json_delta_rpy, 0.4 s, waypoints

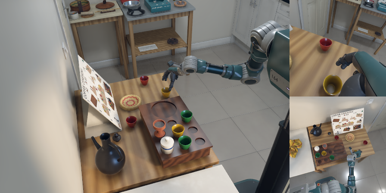R 356 -522 953, 40 -3 -92, -5 -100 1, 86, tips 15 -4 124, 24 97 126, 6 97 125, -10 40 66, -21 39 60. Base. Camera 775 615 1836, -19 -76 -63, -96 28 -6

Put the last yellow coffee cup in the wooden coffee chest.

{"arm": {"position": {"x": -10.0, "y": -12.9, "z": -25.9}, "rotation": {"roll": 0.8, "pitch": -0.5, "yaw": -4.9}, "grip": 0.89, "thumb": {"thumb_x": 0.1, "thumb_y": 0.1, "thumb_z": 0.0}, "index": {"index_x": -0.1, "index_y": -0.7, "index_z": -0.1}, "middle": {"middle_x": 0.0, "middle_y": -0.7, "middle_z": 0.0}, "little": {"little_x": 0.4, "little_y": 0.3, "little_z": -0.6}}, "base": {"forward": 0.0, "left": -0.1, "turn_left": 0.0}}
